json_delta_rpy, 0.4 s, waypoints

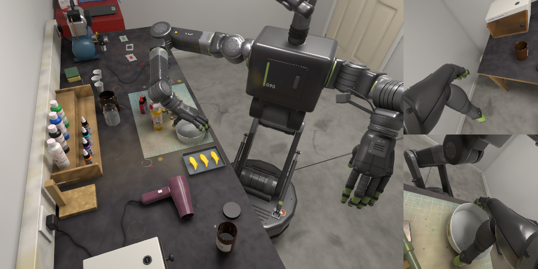R 251 -310 33, -2 6 -100, -34 94 6, 96, tips 16 -27 115, 22 119 116, 5 119 118, -13 120 114, -28 106 101. L 488 260 299, 0 0 -100, -100 0 0, 96, tips 15 12 123, 21 -106 124, 4 -106 125, -13 -107 122, -28 -104 102. Camera 998 96 856, -63 -30 -72, -44 90 1

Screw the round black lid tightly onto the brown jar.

{"right": {"position": {"x": 0.0, "y": -0.1, "z": 0.2}, "thumb": {"thumb_x": -0.8, "thumb_y": -10.2, "thumb_z": -9.8}, "index": {"index_x": -1.1, "index_y": 11.4, "index_z": -10.3}, "middle": {"middle_x": 0.0, "middle_y": 12.7, "middle_z": -11.5}, "ring": {"ring_x": 0.0, "ring_y": 12.0, "ring_z": -10.8}, "little": {"little_x": -2.2, "little_y": 17.1, "little_z": -15.0}}}
